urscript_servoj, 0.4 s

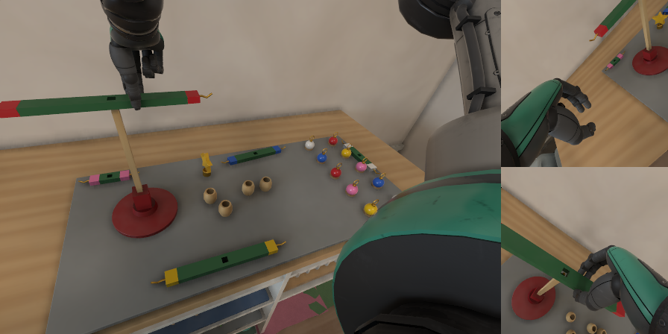R joints -33 138 55 106 87 -69 78, 557 -166 323, 2 5 -100, 96 -29 1, 23, tips 16 27 125, 24 65 125, 7 65 126, -10 43 56, -22 42 51. L joints 92 62 -61 109 85 -76 14, 524 200 308, 1 -1 -100, -85 52 -1, 26, tips 15 -27 124, 24 -67 125, 6 -68 125, -10 -40 66, -22 -39 60. Torso joints 221. Base. Head -40 34. Camera 134 -57 519, 54 -53 -65, -64 -77 10
servoj([-0.5804, 2.4099, 0.9677, 1.8455, 1.5175, -1.1996, 1.3566]) # right
rq_move(194) # right
set_thumb([0.016, 0.027, 0.125]) # right
set_index([0.024, 0.065, 0.125]) # right
set_middle([0.007, 0.065, 0.126]) # right
set_ring([-0.010, 0.043, 0.056]) # right
set_little([-0.022, 0.042, 0.051]) # right
servoj([1.6090, 1.0857, -1.0691, 1.8960, 1.4901, -1.3334, 0.2493]) # left
rq_move(187) # left
set_thumb([0.015, -0.027, 0.124]) # left
set_index([0.024, -0.067, 0.125]) # left
set_middle([0.006, -0.068, 0.125]) # left
set_ring([-0.010, -0.040, 0.066]) # left
set_little([-0.022, -0.039, 0.060]) # left
set_torso([0.221])
set_base([0.000, 0.000, 0.0000])
set_head([-0.6984, 0.5991])

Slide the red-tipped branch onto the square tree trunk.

servoj([-0.6404, 2.4094, 0.9014, 1.9069, 1.4085, -1.1183, 1.4627]) # right
rq_move(233) # right
set_thumb([0.017, 0.043, 0.120]) # right
set_index([0.023, 0.058, 0.123]) # right
set_middle([0.006, 0.057, 0.122]) # right
set_ring([-0.010, 0.043, 0.055]) # right
set_little([-0.021, 0.042, 0.051]) # right
set_thumb([0.016, -0.026, 0.125]) # left
set_index([0.024, -0.067, 0.126]) # left
set_ring([-0.010, -0.040, 0.065]) # left
set_little([-0.021, -0.039, 0.060]) # left
set_base([0.000, 0.000, 0.0001])
set_head([-0.6977, 0.5976])
